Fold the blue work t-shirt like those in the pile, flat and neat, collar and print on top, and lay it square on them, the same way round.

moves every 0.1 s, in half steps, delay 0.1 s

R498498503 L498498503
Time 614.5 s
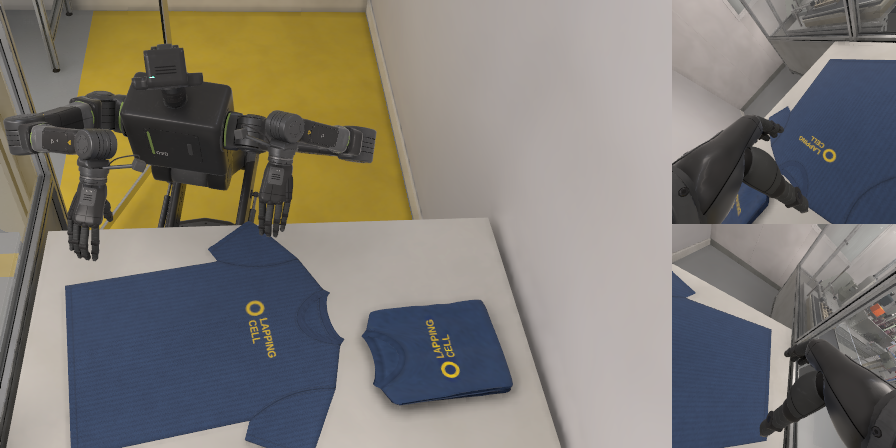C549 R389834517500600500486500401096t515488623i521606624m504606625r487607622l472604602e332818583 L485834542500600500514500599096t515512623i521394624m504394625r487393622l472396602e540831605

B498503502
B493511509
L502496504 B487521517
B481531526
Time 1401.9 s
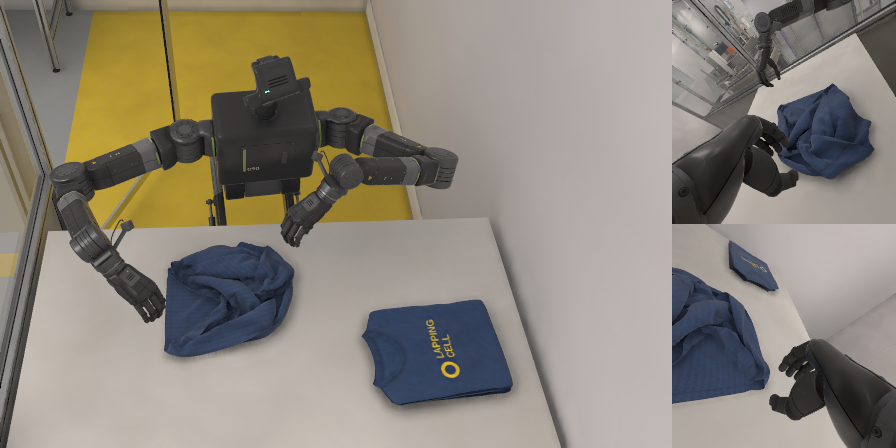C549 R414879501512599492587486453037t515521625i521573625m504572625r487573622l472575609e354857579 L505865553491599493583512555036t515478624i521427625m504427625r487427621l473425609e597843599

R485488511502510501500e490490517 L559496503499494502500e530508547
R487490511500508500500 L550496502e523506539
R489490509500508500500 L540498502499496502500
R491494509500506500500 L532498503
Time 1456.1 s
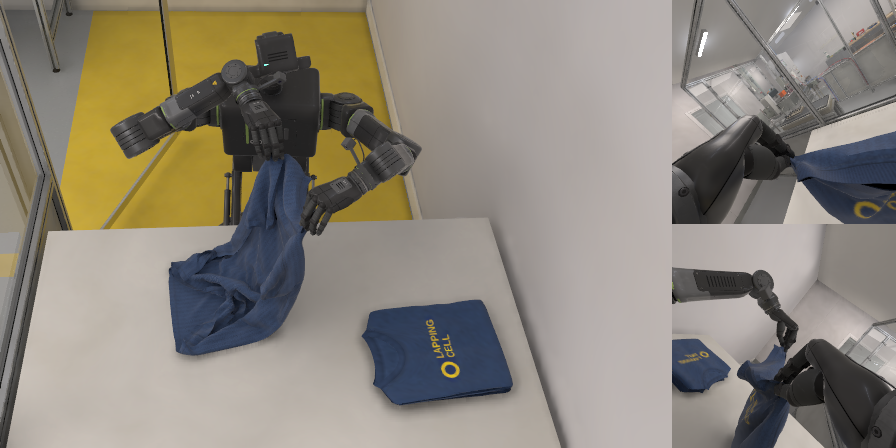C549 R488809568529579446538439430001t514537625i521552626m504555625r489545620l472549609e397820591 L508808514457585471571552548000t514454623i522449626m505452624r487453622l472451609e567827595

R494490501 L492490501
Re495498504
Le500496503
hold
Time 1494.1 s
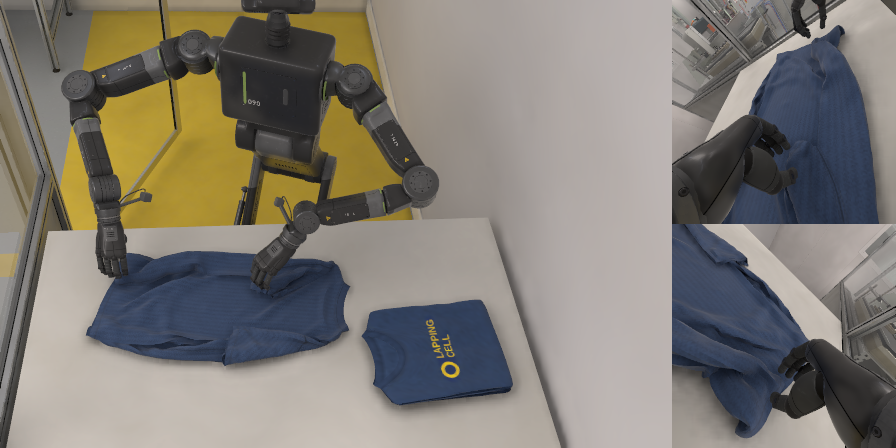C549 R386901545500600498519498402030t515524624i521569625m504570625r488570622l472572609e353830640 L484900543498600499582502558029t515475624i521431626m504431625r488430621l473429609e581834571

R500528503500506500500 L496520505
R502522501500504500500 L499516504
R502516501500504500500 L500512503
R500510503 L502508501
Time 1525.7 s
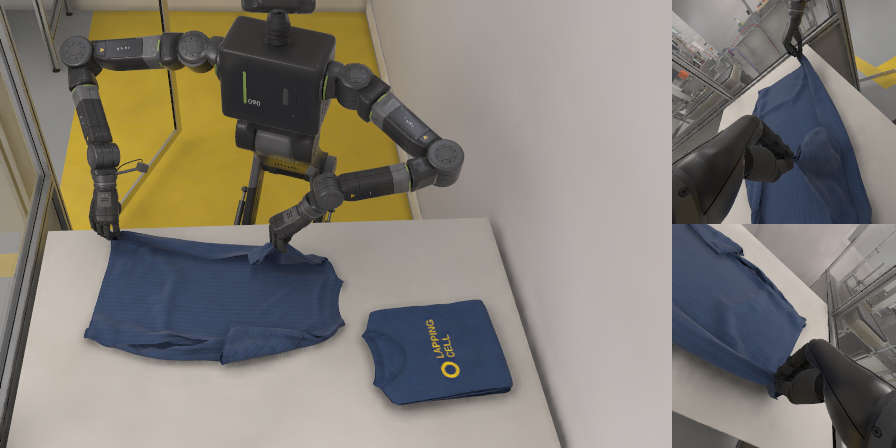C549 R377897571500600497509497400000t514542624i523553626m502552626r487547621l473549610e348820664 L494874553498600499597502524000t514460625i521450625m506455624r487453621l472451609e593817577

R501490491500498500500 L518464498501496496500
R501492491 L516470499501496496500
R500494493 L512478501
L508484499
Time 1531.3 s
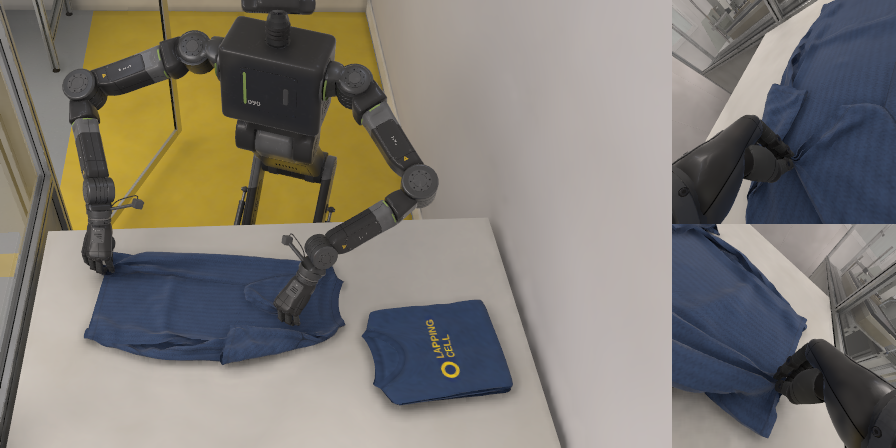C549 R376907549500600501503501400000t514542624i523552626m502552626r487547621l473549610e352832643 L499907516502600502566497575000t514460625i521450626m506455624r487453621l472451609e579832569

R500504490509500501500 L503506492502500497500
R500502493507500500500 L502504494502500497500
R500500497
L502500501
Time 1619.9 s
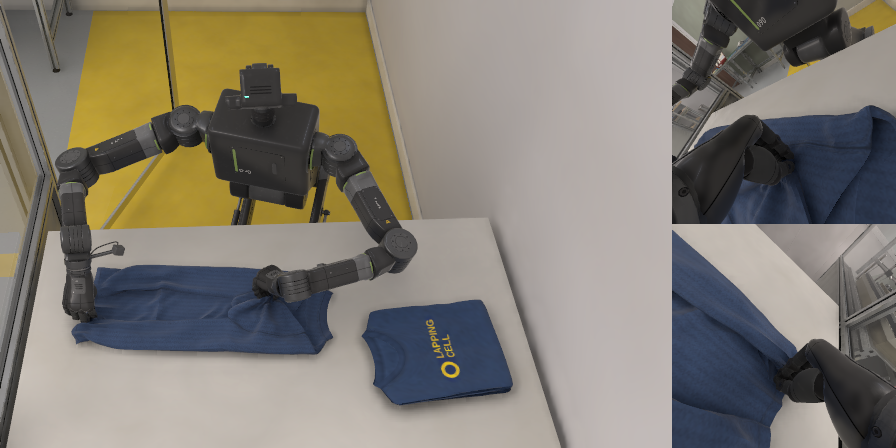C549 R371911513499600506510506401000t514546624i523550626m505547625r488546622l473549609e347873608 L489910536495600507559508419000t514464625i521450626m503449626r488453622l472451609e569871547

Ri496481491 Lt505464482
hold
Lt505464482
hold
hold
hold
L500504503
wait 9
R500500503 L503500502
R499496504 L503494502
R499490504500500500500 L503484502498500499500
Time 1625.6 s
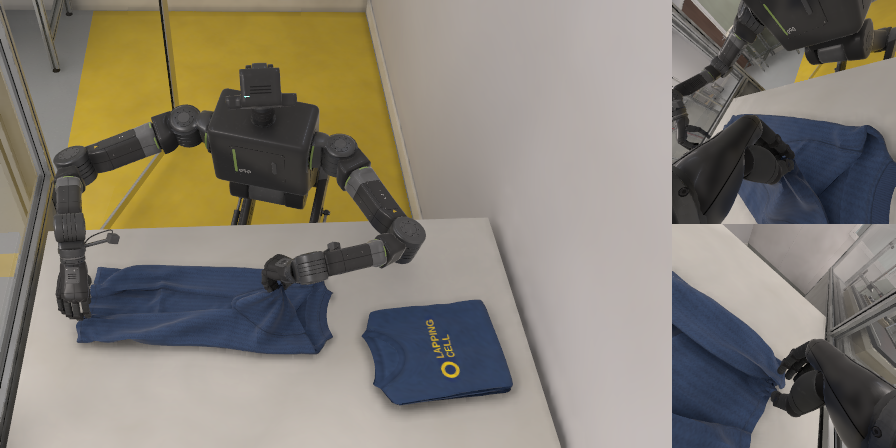C549 R371898510501600500511500401026t515526625i521568626m504567626r488568622l473569609e347870607 L495887528498600502572503431000t515461624i522450626m502450626r488453622l472451609e572860548

L481524526500508500500
L479528529499510502500
L480532528499510502500
L484532525500510500500
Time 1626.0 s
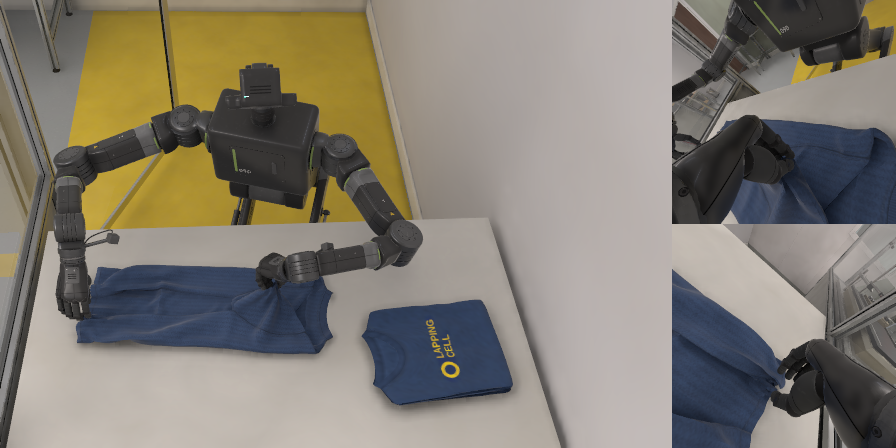C549 R371898510501600500511500401026t515526625i521568626m504567626r488568622l473569609e347870607 L491893533498600502568503427000t515461624i522450626m502450626r488453622l472451609e571862547

L489532519500510500500e491510496
L492532514498510499500
L497532508496510499500
L501532506492506494500
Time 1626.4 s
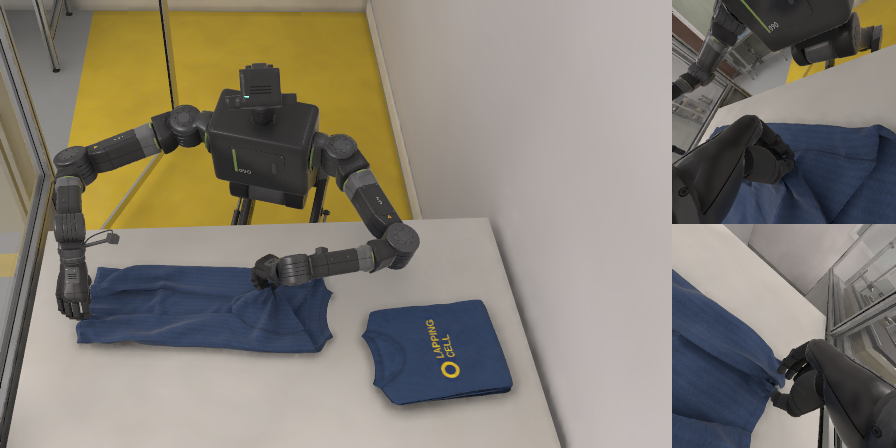C549 R371898510501600500511500401026t515526625i521568626m504567626r488568622l473569609e347870607 L488899536498600502563502422000t515461624i522450626m502450626r488453622l472451609e569865547

L504530501489504492500
L507526500489504492500
L508522499490504493500
L508518499492502494500
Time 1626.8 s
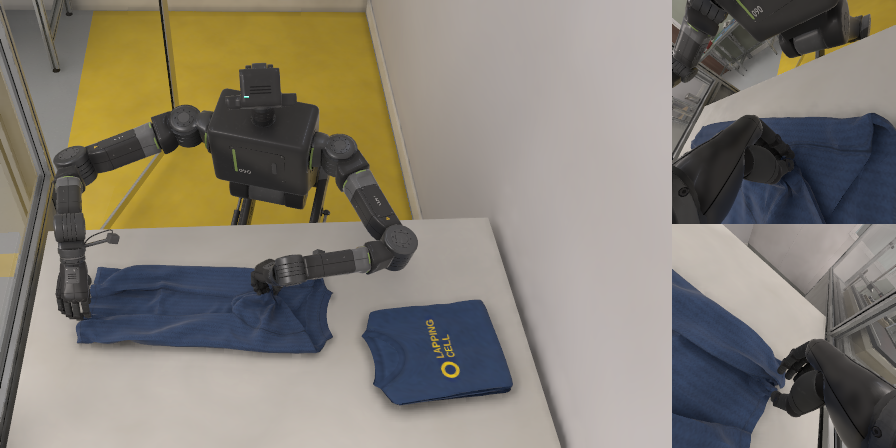C549 R371898510501600500511500401026t515526625i521568626m504567626r488568622l473569609e347870607 L489906536503600495560494420000t515461624i522450626m502450626r488453622l472451609e569866546

L507512497494502495500
hold
L503500502
hold
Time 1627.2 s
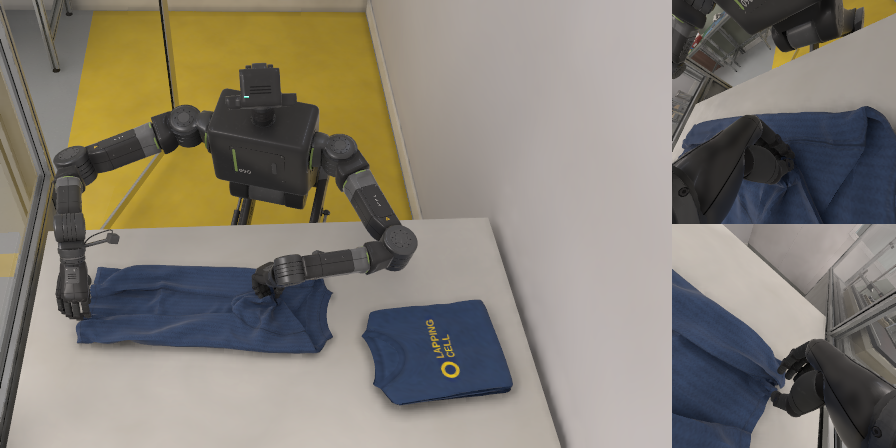C549 R371898510501600500511500401026t515526625i521568626m504567626r488568622l473569609e347870607 L490908535506599491559490420000t515461624i522450626m502450626r488453622l472451609e568867546

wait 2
Lt504470485i497518491m503508495r499498500l499498501
Lt502487494i498504497m502498498r499493501l498492501
Lt501508500i499488501m501488500r500485500l499481501
Lt501516501i499484501m501487500r500483500l500483500
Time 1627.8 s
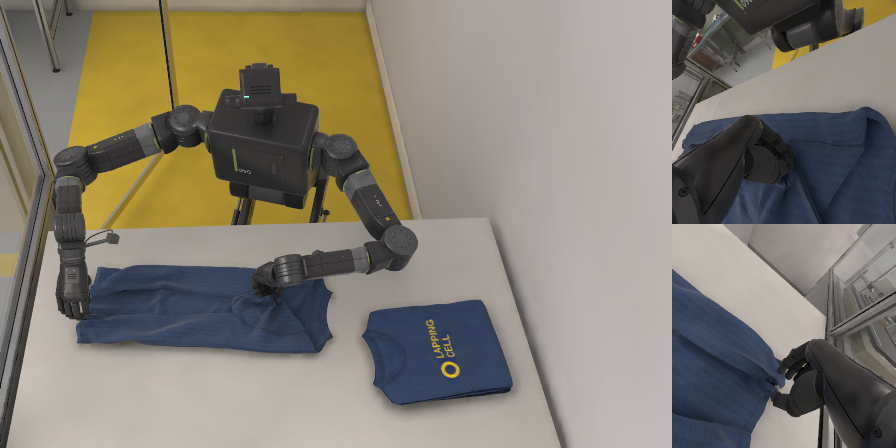C549 R371898510501600500511500401026t515526625i521568626m504567626r488568622l473569609e347870607 L490908535506599491559490420000t514460624i521448626m503448625r487450622l471448610e569867546

Lt501518501i500483500m501485500r501488499l501490499
Lt500510500i500490499r500491500l501494499
Li500497499m500495500r500495500
Lt499500500m500499500
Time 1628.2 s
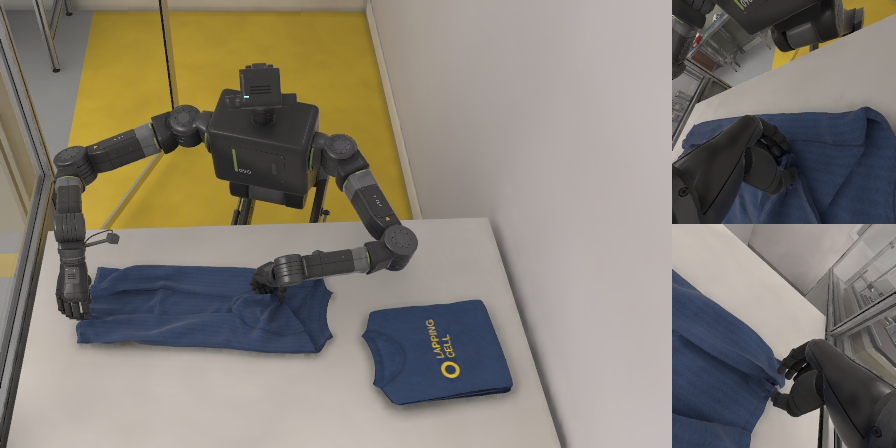C549 R371898510501600500511500401026t515526625i521568626m504567626r488568622l473569609e347870607 L490908535506599491559490420030t515476624i521431626m504431625r488433622l472431609e569867546

hold
Lt500499500
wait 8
L500492503
L500486503
L499476504502498501500
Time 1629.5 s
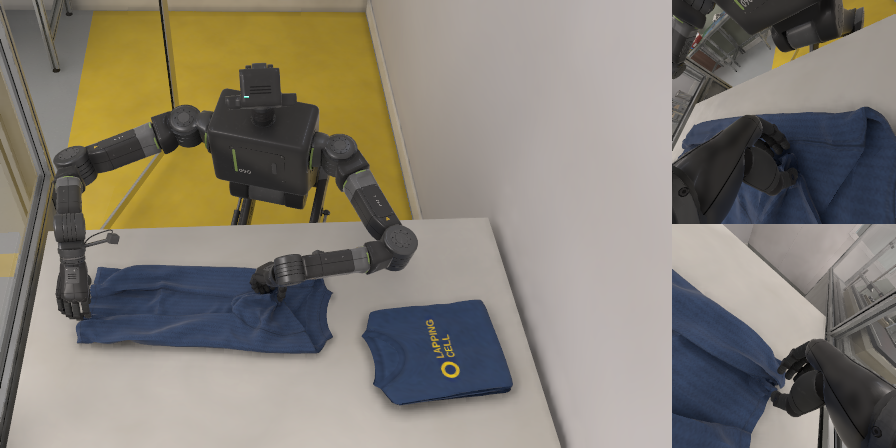C549 R371898510501600500511500401026t515526625i521568626m504567626r488568622l473569609e347870607 L490908535506599492559490420030t515476624i521431625m504430625r487430622l472429609e569867546

L499470504
L499462504503496502500
L499458504503496502500e501480498
L500458503505496504500
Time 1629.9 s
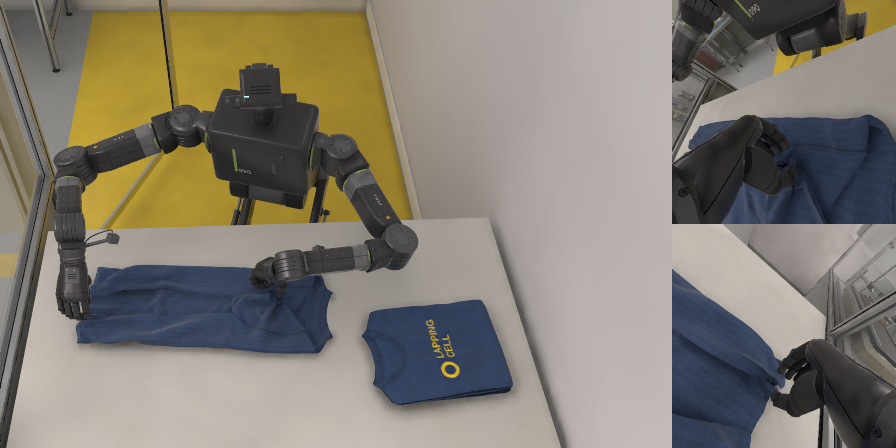C549 R371898510501600500511500401026t515526625i521568626m504567626r488568622l473569609e347870607 L490902536505600493560491420030t515476624i521431625m504430625r487430622l472429609e568865546

L502458501504496505500
L503464500504490505500
R502498501 L505466496502482504500
L511470491503474502500
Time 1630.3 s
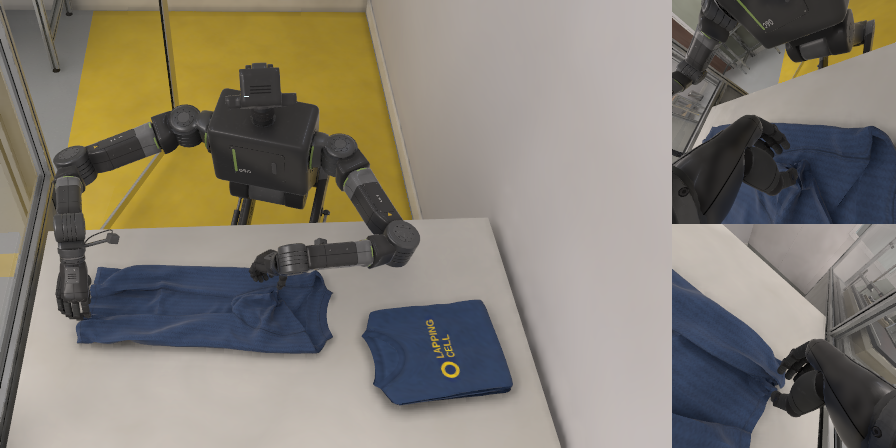C549 R370898510501600500511500401026t515526625i521568626m504567626r488568622l473569609e347870607 L489895536503600496563495423030t515476624i521431625m504430625r487430622l472429609e569862546

L516470485504472505500
L524472478504470505500
L528474471504470505500
L533476465504470505500
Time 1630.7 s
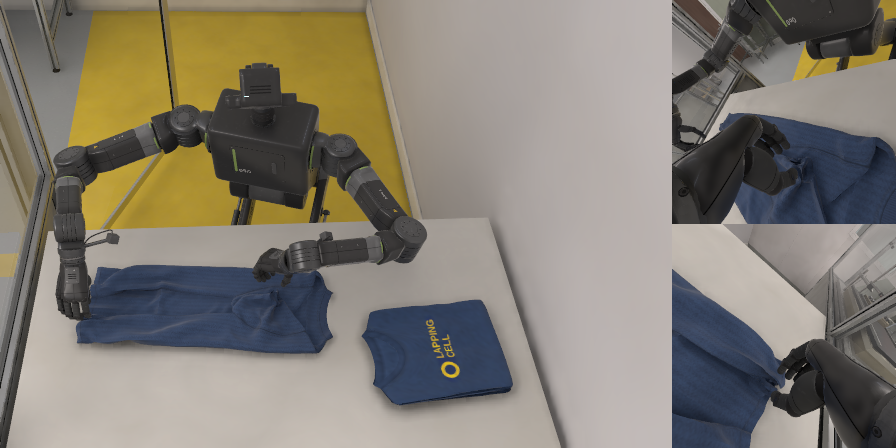C549 R370898510501600500511500401026t515526625i521568626m504567626r488568622l473569609e347870607 L492889533501600498577498436030t515476624i521431625m504430625r487430622l472429609e574860549

L537478460502470504500
L539482457502472504500e526490519
L540486455502472504500e523490516
L536488457502476504500
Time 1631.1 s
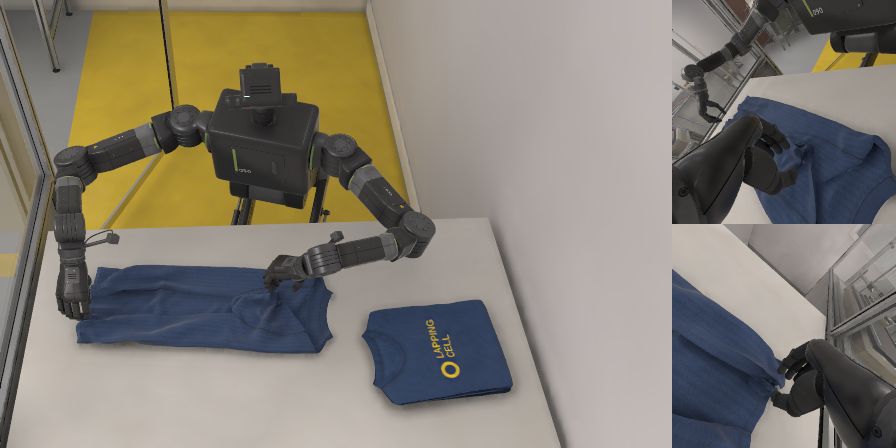C549 R371898510501600500511500401026t515526625i521568626m504567626r488568622l473569609e347870607 L499885525498600500588502453030t515476624i521431625m504430625r487430622l472429609e580859553

L531492463500480503500
L526494472500486503500
L518496481502490501500
L510496493
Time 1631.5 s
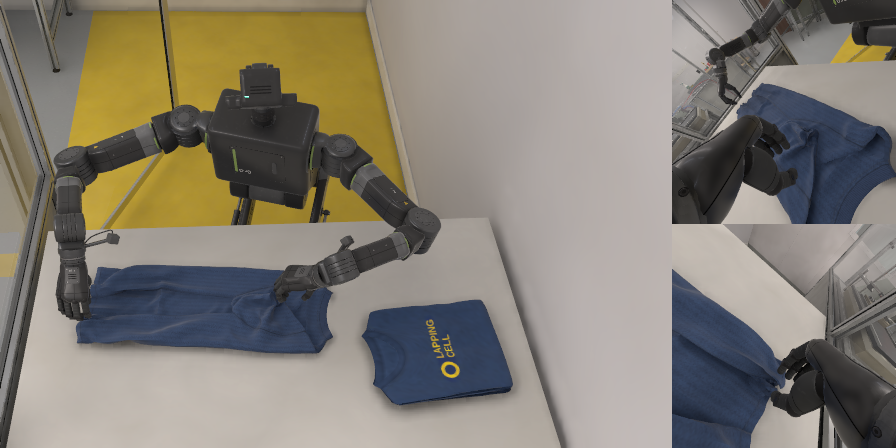C549 R371898510501600500511500401026t515526625i521568626m504567626r488568622l473569609e347870607 L505883517495600501594505466030t515476624i521431625m504430625r487430622l472429609e583858555

hold
hold
hold
Rt504502500i500504500m500501500
Rt528515497i501522500m500512503r500505501l499501500
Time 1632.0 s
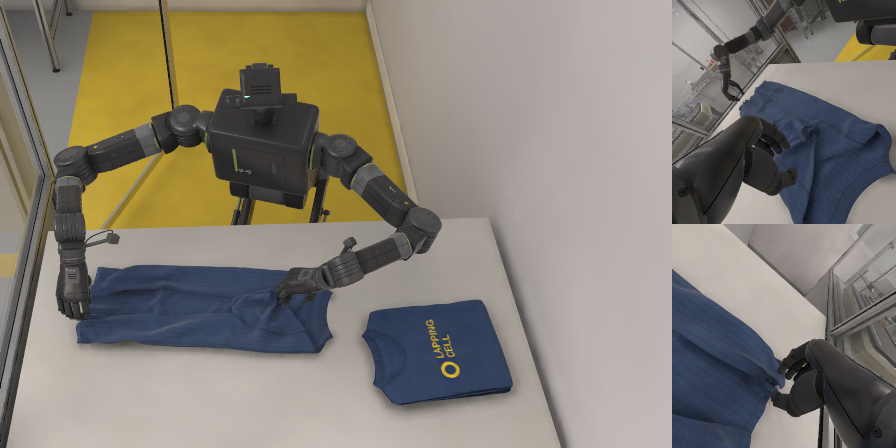C549 R371898510501600500511500401026t515526625i521568626m504567626r488568622l473569609e347870607 L506883516495600502595505468030t515476624i521431625m504430625r487430622l472429609e583858555

Rt547534485i503546493m500544502r498527502l496511499
Rt545550468i505562477m500562492r496554493l493524496
Rt519557457m501566474r496564478l490540485
Rt494546463i502524483r497542479l492537481
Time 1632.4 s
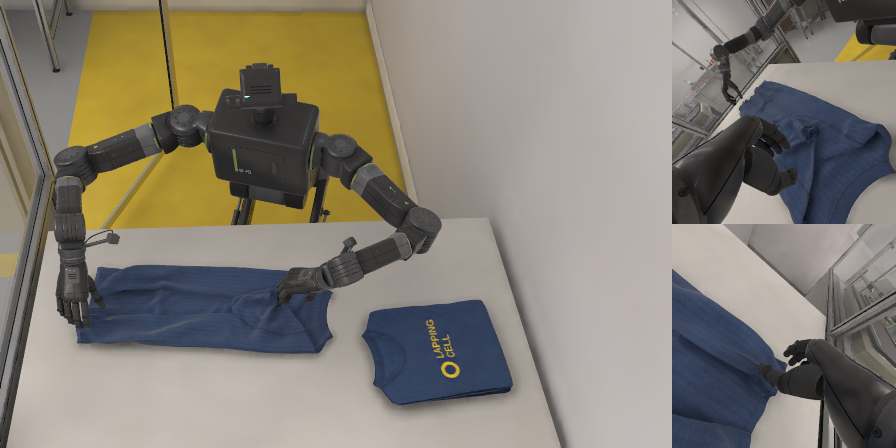C549 R371898510501600500511500401040t563558611i524615619m503611628r485598624l469582609e347870607 L506883516495600502595505468030t515476624i521431625m504430625r487430622l472429609e583858555

Rt487525480i501509492r499518486
Rt490510493i501507493m500506494r499507492l499508493
Rt494503499m500503497r500506494l499506494
R500492503r500504496 L500494503
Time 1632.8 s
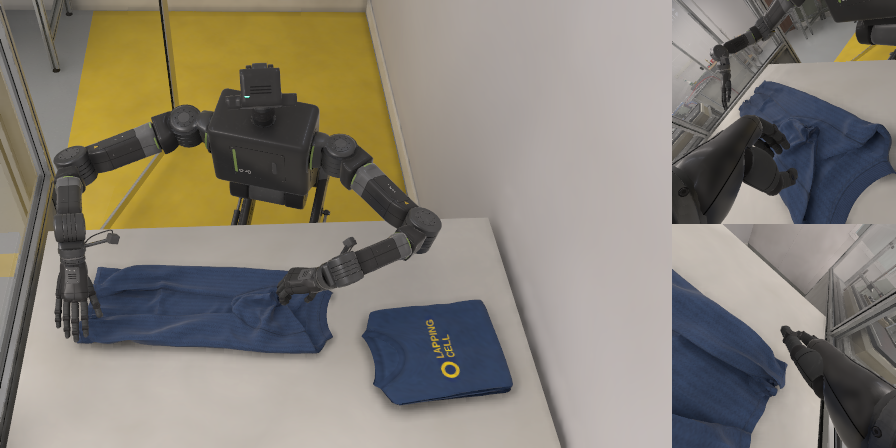C549 R371898510501600500511500401029t559602575i527641600m504652604r483641601l461618590e347870607 L506883516495600502595505468030t515476624i521431625m504430625r487430622l472429609e583858555

R500478503499500502500e507496497 L500480503497500500500e491506499
R500460503e514486498 L500462503e483502500
R502446504e520474497 L502448504e477492501
R502440504e521468495 L502440504e474482501
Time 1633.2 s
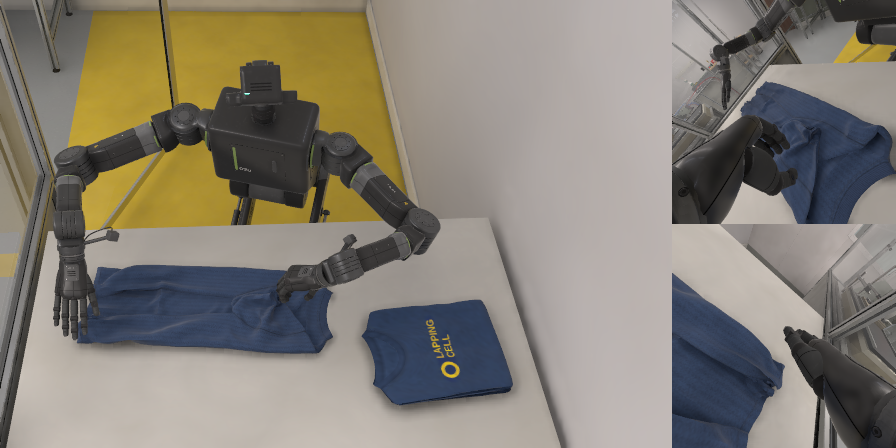C549 R370894510500600500511500401030t555604575i527643597m504653602r482645597l460623586e348868607 L506879516495600501594505468030t515476624i521431625m504430625r487430622l472429609e582858555

R500440503e519466494 L500440503e473478500
R500448500e518464496 L499448502e477472501
R500456500500500500500e516464499 L500456500e482470504
R500458500e516464499 L502458501e484470505
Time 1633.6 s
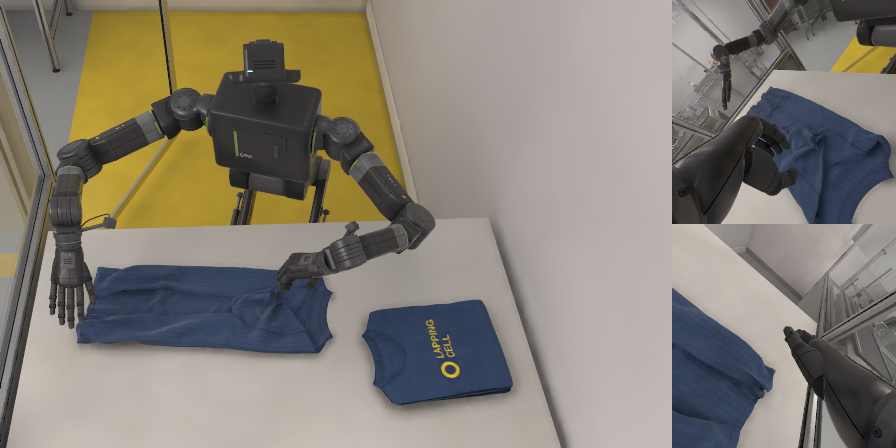C549 R371883510500600500511500401030t555604575i527643597m504653602r482645597l460623586e352861606 L506868516495600501595505468030t515476624i521431625m504430625r487430622l472429609e577854556

R502456501e516464499 L502456501e482470504
R502456501e516464499 L502456501e482470504
R502456501e517464497 L500456500e480470503
R502460501e518466496 L500460500e479472502
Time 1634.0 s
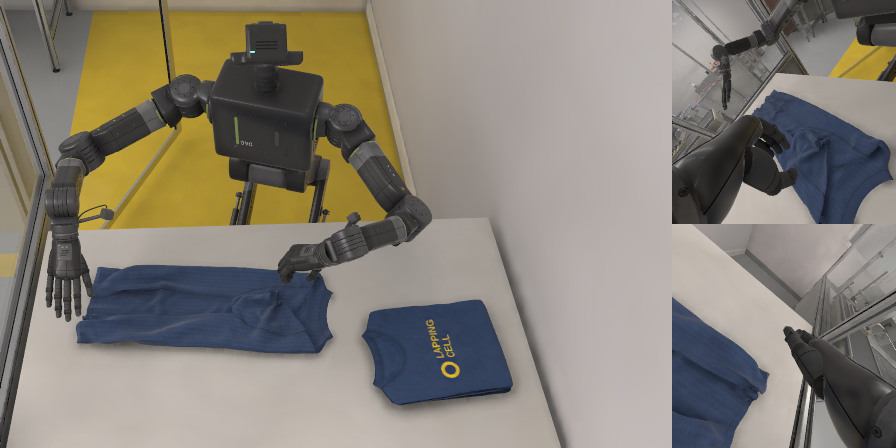C549 R370874510500600499511499401030t555604575i527643597m504653602r482645597l460623586e355854606 L506860516495600501595505468030t515476624i521431625m504430625r487430622l472429609e574848557

R500466500e517470497 L500466500e479476505
R502480501e517482497 L500478500501500498500e480486503
R500492503502500501500e512496497 L499492502e484500501
hold
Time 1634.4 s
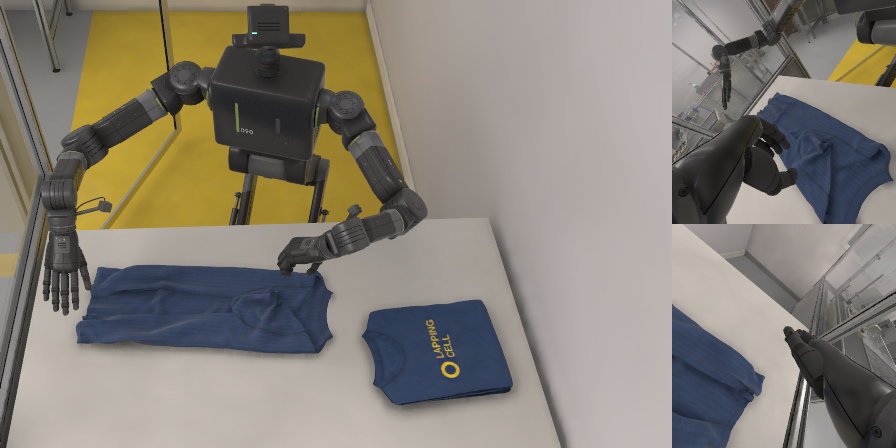C549 R370868510500600499511499401030t555604575i527643597m504653602r482645597l460623586e358848606 L506853516495600501595505468030t515476624i521431625m504430625r487430622l472429609e570843558

R500498500500500500500
R500494500 L502494501
hold
hold
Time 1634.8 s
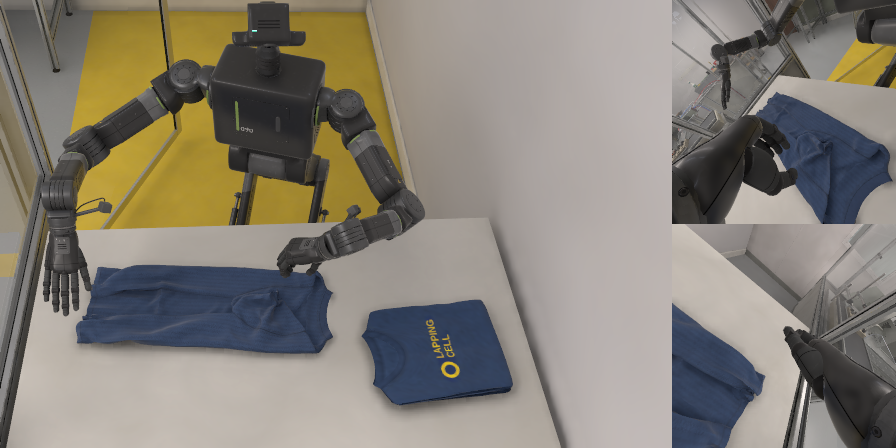C549 R371869510500600500511500401030t555604575i527643597m504653602r482645597l460623586e359849605 L506853516495600501595505468030t515476624i521431625m504430625r487430622l472429609e569844558

R503502502497500500500
R507510500496500499500
R511522498491500499500
R514530498488500499500
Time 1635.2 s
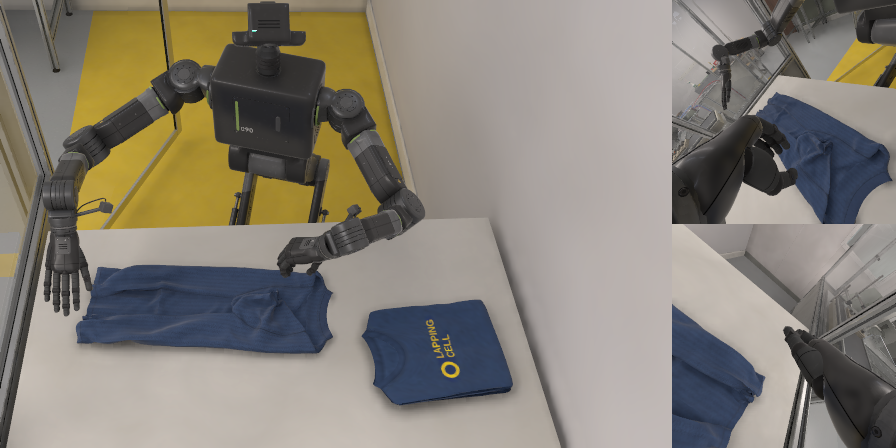C549 R371869510500600499511499401030t555604575i527643597m504653602r482645597l460623586e359849606 L506853516495600501595505468030t515476624i521431625m504430625r487430622l472429609e569844558

R520542497484500498500
R522552496480500498500
R524558495477500498500
R521558495477500498500
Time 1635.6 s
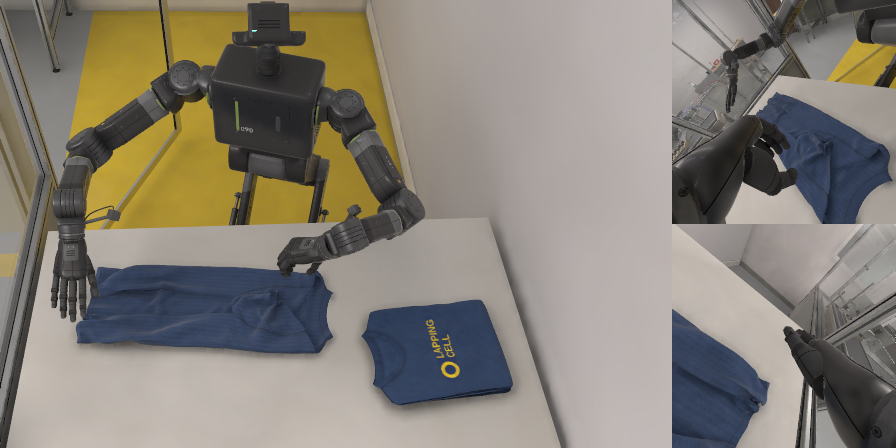C549 R374878508501599488511488401030t555604575i527644597m504653602r482645597l460623586e358856611 L506853516495600501595505468030t515476624i521431625m504430625r487430622l472429609e569844558

R519558494478500496500
R518558496478500496500
R517560497477500498500
R513560499477502498500
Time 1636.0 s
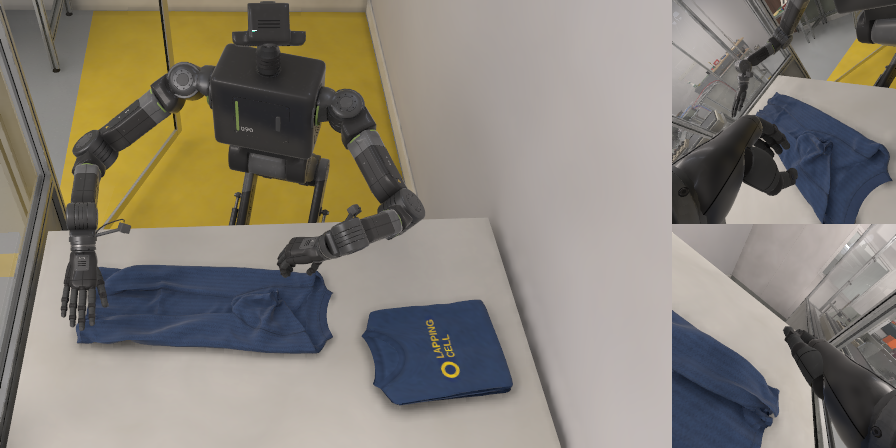C549 R378890506503596473511473404030t555604575i527644597m504653602r482645597l460623586e360865618 L506853516495600501595505468030t515476624i521431625m504430625r487430622l472429609e569844558

R509560501477502498500
R506558502480500498500
R505558504481500499500
R503558502486500499500
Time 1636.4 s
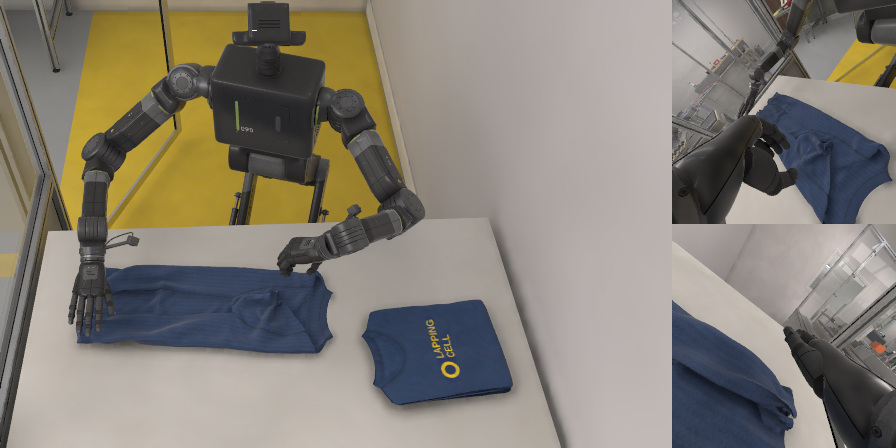C549 R380902505504591459510459410030t555604575i527644597m504653602r482645597l460623586e363873624 L506853516495600501595505468030t515476624i521431625m504430625r487430622l472429609e569844558

R502556504491500499500
R502550501496500499500
R502544501
R500540500
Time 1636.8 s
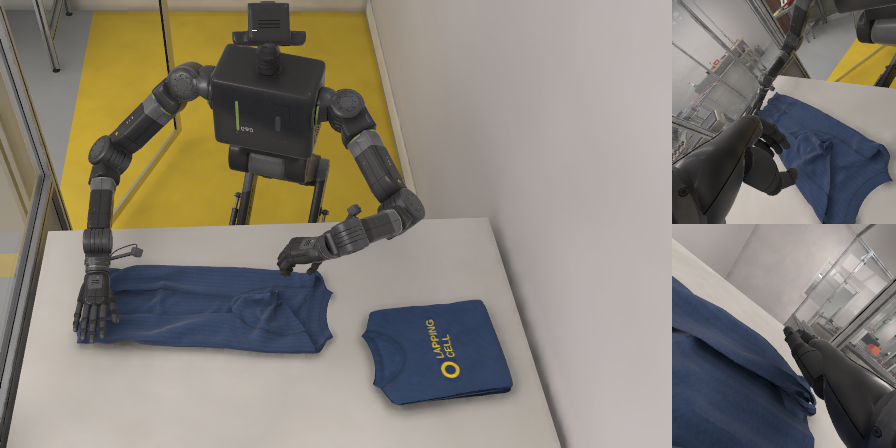C549 R381913505505588452509452413030t555604575i527644597m504653602r482645597l460623586e366877626 L506853516495600501595505468030t515476624i521431625m504430625r487430622l472429609e569844558

R499534502
R500526503
R500518503497500500500
R502514501
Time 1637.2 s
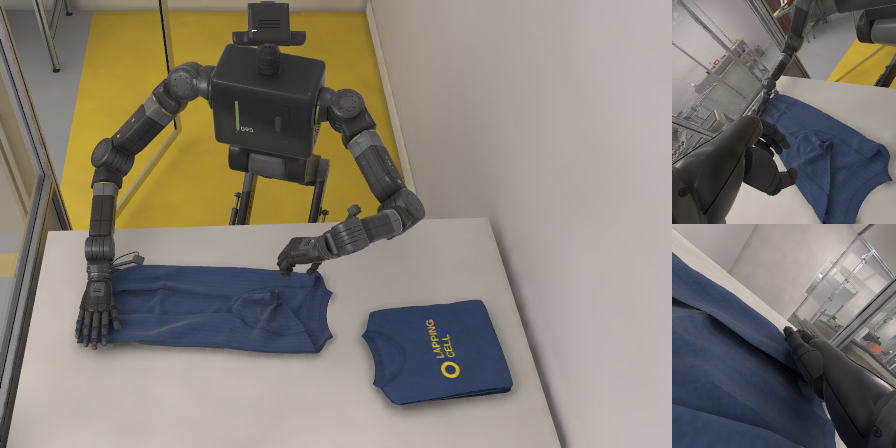C549 R381921505505588452509452413030t555604575i527644597m504653602r482645597l460623586e367878626 L506853516495600501595505468030t515476624i521431625m504430625r487430622l472429609e569844558

R502508501
hold
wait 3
R500500503
R499506502
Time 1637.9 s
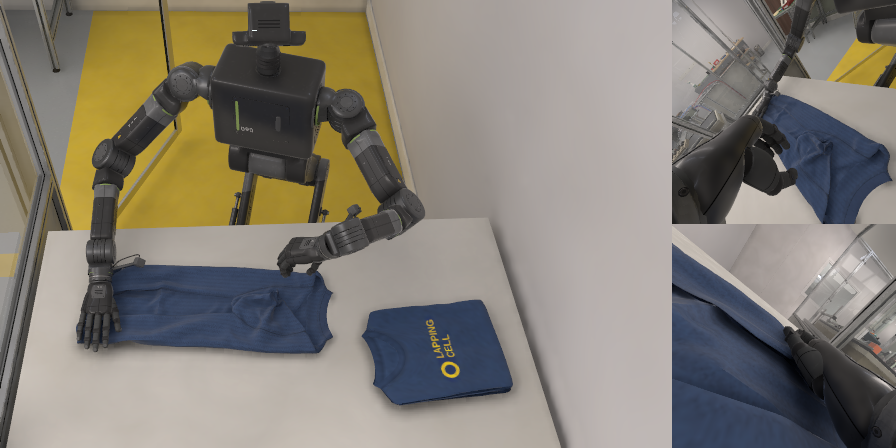C549 R381923505505587451509451413030t555604575i527644597m504653602r482645597l460623586e368879626 L506853516495600501595505468030t515476624i521431625m504430625r487430622l472429609e569844558

R500510500
R500510500
R502510501
R500510503
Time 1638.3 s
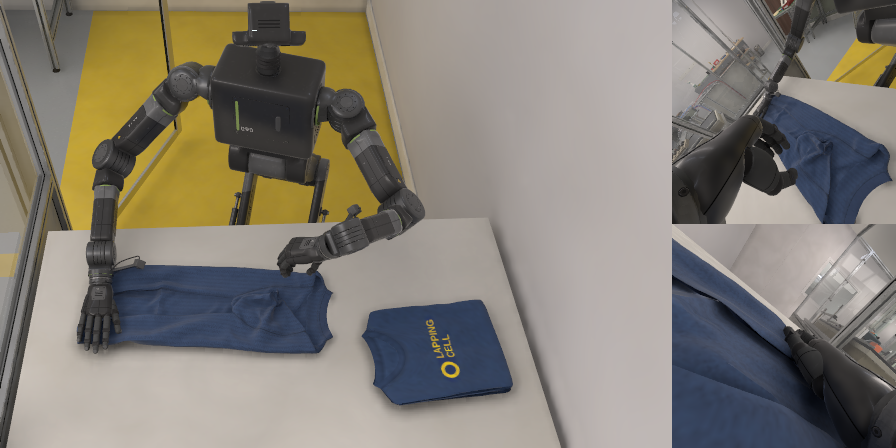C549 R381925505505587451509451413030t555604575i527644597m504653602r482645597l460623586e368879625 L506853516495600501595505468030t515476624i521431625m504430625r487430622l472429609e569844558

R500512503
R500512503t501500500
R502512501
R502510501
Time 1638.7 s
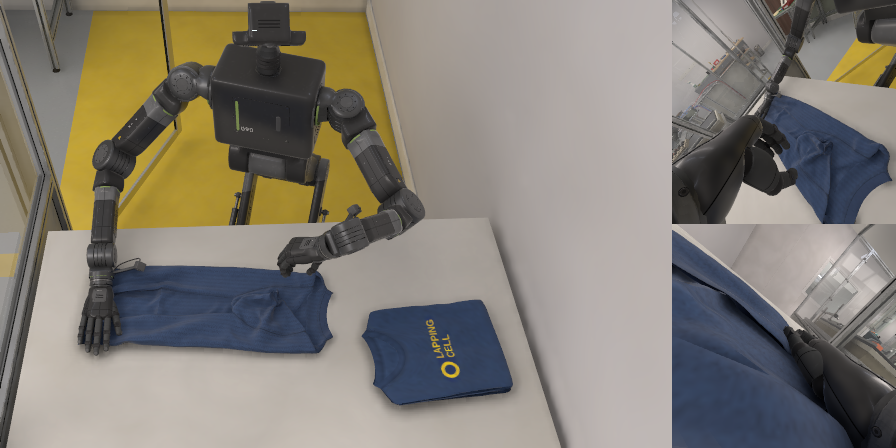C549 R381927505505587451509451413030t555604574i527644597m504653602r482645597l460623586e368879625 L506853516495600501595505468030t515476624i521431625m504430625r487430622l472429609e569844558

R502508501
hold
R499506502
hold
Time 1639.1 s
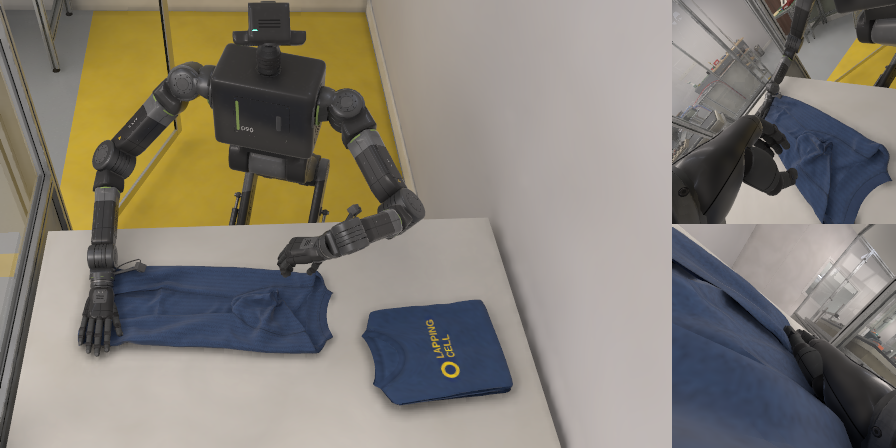C549 R381928505505587451509451413029t556604574i527644597m504653602r482645597l460623585e369879624 L506853516495600501595505468030t515476624i521431625m504430625r487430622l472429609e569844558

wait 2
R500496503
R499484502502500501500
R499468502503500500500t500499501
R499452502503500500500
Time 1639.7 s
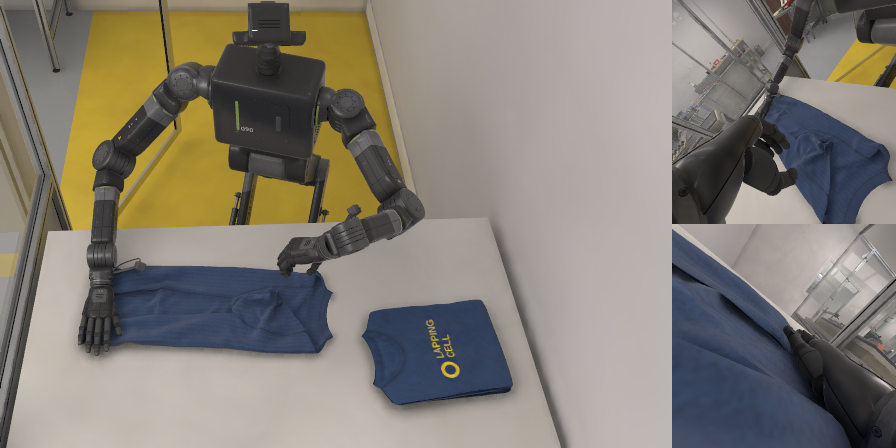C549 R381927505505588452509452413029t556604574i527644597m504653602r482645597l460623585e368879624 L506853516495600501595505468030t515476624i521431625m504430625r487430622l472429609e569844558

R500444503504500501500
R502448501
R504458501504500501500t500501500
R512470501
